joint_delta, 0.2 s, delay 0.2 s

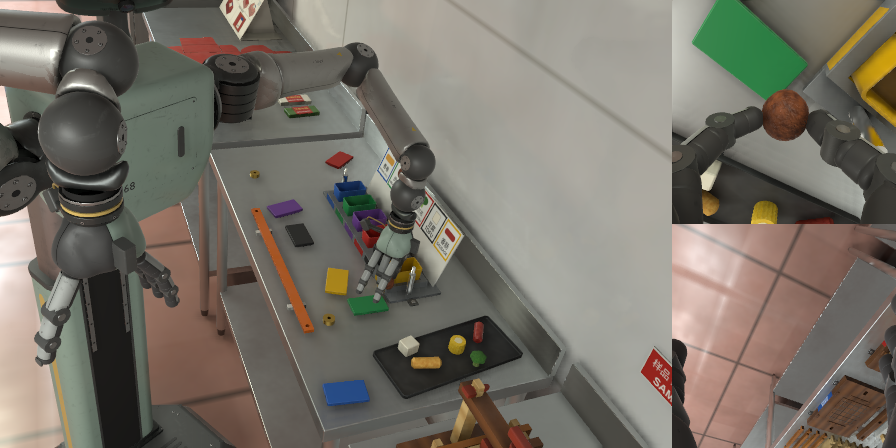R joints -14 147 35 100 -84 55 40, 455 -310 549, 0 0 -100, 0 100 0, 126, tips 0 -75 145, 23 74 147, 0 74 147, -23 74 147. L joints 80 85 -105 108 -65 -5 25, 373 480 88, 0 -5 -100, -7 100 -5, 26, tips 0 23 145, 23 -92 137, 0 -21 146, -23 -92 137. Torso joints 816. Base. Camera 961 -611 1101, -47 67 -58, 77 63 11

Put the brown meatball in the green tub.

R499501500499501499500500 L468677515589503496353485t500497499i500501501m500505499r500501501 B500500500
